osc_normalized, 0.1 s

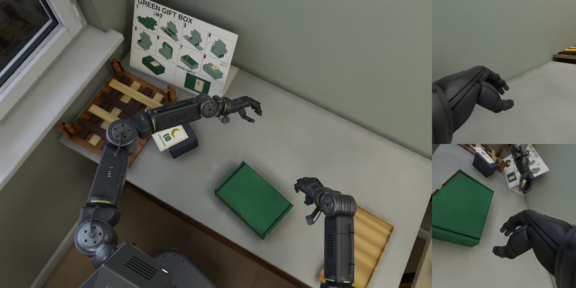R 604 -113 154, -2 -4 -100, 34 94 -4, 32, tips 13 17 105, 18 62 105, 4 62 105, -11 63 102, -23 64 92. L 724 190 136, 21 -63 -75, -96 3 -29, 21, tips 13 -23 105, 18 -56 106, 3 -56 105, -11 -57 102, -23 -58 92. Base. Camera 197 -110 1316, 28 26 -93, 69 -73 0

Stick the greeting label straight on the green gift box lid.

[-0.005, -0.004, 0.004, 0.003, -0.002, 0.000, 0.20, 0.000, 0.000, 0.000, 0.000, 0.000, 0.000, 0.000, 0.000, 0.000, 0.000, 0.000, 0.000, 0.000, 0.000, 0.000, -0.006, -0.005, 0.006, 0.003, -0.003, 0.000, 0.50, 0.000, 0.000, 0.000, 0.000, 0.000, 0.000, 0.000, 0.000, 0.000, 0.000, 0.000, 0.000, 0.000, 0.000, 0.000, -0.069, -0.136, 0.053]
